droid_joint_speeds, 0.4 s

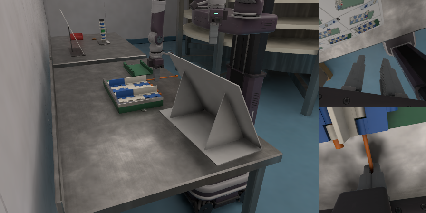R joints -16 48 56 69 1 7 15, 377 -100 38, -1 0 -100, 0 -100 0, 5. L joints 19 14 4 148 2 15 130, 269 258 311, -1 -1 -100, -49 -87 1, 30. Torso joints 912. Base. Camera 857 1133 520, -34 -83 -44, -93 38 0

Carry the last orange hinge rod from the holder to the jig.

[0.02, 0.05, -0.05, -0.06, 0.00, 0.06, -0.02, 1.00, 0.00, 0.00, 0.00, 0.00, 0.00, 0.00, 0.00, 0.68, 0.000, 0.000, 0.000, 0.000]
